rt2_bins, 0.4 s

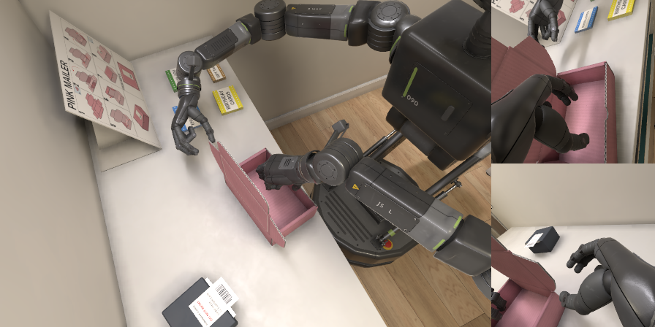R 621 -250 123, -14 88 -46, 99 17 2, 39, tips 15 20 124, 24 74 125, 6 74 125, -10 40 66, -22 39 60. L 501 -59 98, 0 0 -100, -54 84 0, 56, tips 15 -11 125, 24 -83 126, 6 -83 125, -10 -40 66, -21 -39 60. Base. Camera 731 202 781, -23 -45 -86, -85 52 -5

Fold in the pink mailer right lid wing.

0 157 130 125 148 134 109 151 128 128 128 128 128 128 128 128 128 128 128 128 128 128 128 128 128 128 128 128 128 104 128 128 128 128 128 128 128 128 128 128 128 128 128 128 128 128 128 128
